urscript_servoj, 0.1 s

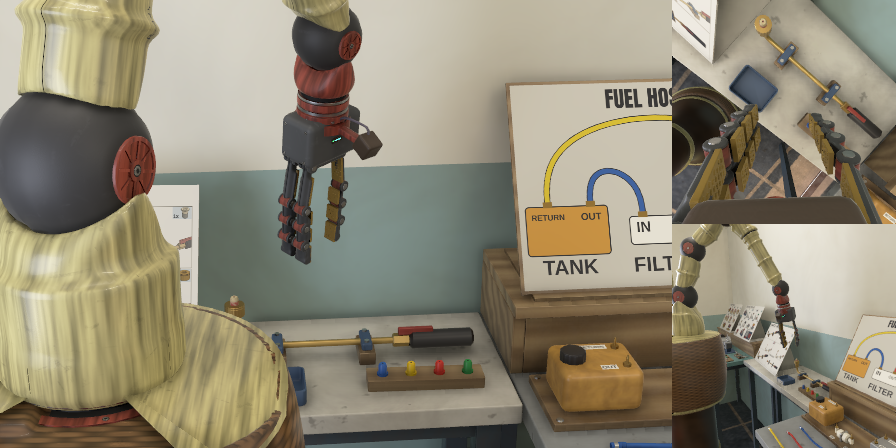R joints 26 18 20 114 22 22 -93, 507 -190 235, 18 6 -98, 71 -70 9, 55. Torso joints 410. Camera -774 -200 748, 93 -1 -36, -2 -100 -1
servoj([0.4567, 0.3096, 0.3549, 1.9867, 0.3876, 0.3768, -1.6158])
rq_move(149)
set_torso([0.410])

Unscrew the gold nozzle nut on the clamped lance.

servoj([0.5246, 0.2827, 0.4763, 1.9138, 0.8446, 0.4597, -2.0568])
